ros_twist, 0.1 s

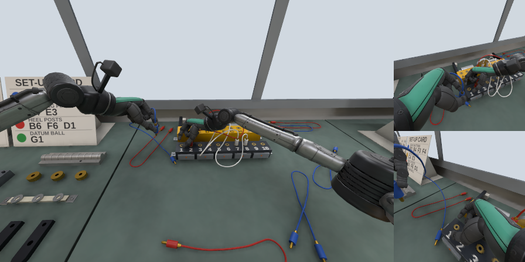R 637 32 66, -19 54 -82, 91 40 6, 22, tips 15 21 125, 15 72 126, 6 44 74, -9 41 66, -21 39 59. L 570 111 186, -3 -58 -82, -100 7 -1, 4, tips 15 -31 124, 16 -57 125, 7 -44 64, -10 -42 57, -21 -41 52. Base. Camera 191 -4 431, 82 -4 -58, -4 -100 1

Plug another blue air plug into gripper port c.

right_twist: {linear: {x: 0.000, y: -0.012, z: 0.030}, angular: {x: -0.09, y: 0.01, z: 0.00}}
right_gripper: {position: 0.022}
right_thumb: {thumb_x: 0.000, thumb_y: 0.000, thumb_z: 0.000}
right_index: {index_x: 0.000, index_y: 0.000, index_z: 0.000}
right_middle: {middle_x: 0.000, middle_y: 0.000, middle_z: 0.000}
right_ring: {ring_x: 0.000, ring_y: 0.000, ring_z: 0.000}
right_little: {little_x: 0.000, little_y: 0.000, little_z: 0.000}
left_twist: {linear: {x: -0.028, y: -0.004, z: 0.184}, angular: {x: 0.82, y: -0.09, z: -0.28}}
left_gripper: {position: 0.000}
left_thumb: {thumb_x: 0.000, thumb_y: -0.010, thumb_z: -0.010}
left_index: {index_x: 0.000, index_y: 0.010, index_z: -0.010}
left_middle: {middle_x: 0.000, middle_y: 0.000, middle_z: 0.000}
left_ring: {ring_x: 0.005, ring_y: -0.005, ring_z: 0.010}
left_little: {little_x: 0.000, little_y: 0.000, little_z: 0.000}
cmd_vel: {linear: {x: 0.000, y: 0.000}, angular: {z: 0.00}}
